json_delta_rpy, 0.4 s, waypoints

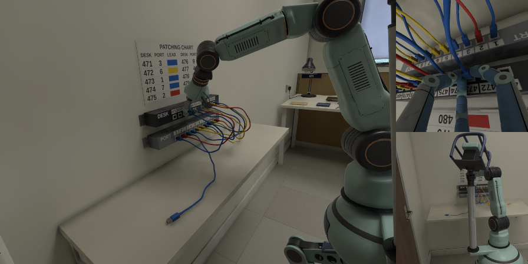R 557 97 222, 53 -22 -82, 73 62 30, 11, tips 0 -9 147, 21 12 146, -7 4 147. Base. Camera 43 728 413, 57 -75 -33, -80 -59 -6

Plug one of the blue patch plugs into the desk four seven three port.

{"arm": {"position": {"x": -5.5, "y": -1.3, "z": 1.7}, "grip": 0.05, "thumb": {"thumb_x": 0.0, "thumb_y": 1.4, "thumb_z": -0.5}, "index": {"index_x": -3.8, "index_y": -1.2, "index_z": 0.7}, "middle": {"middle_x": 1.0, "middle_y": -0.9, "middle_z": -0.9}}, "base": {"forward": 0.3, "left": 0.1, "turn_left": 0.0}}
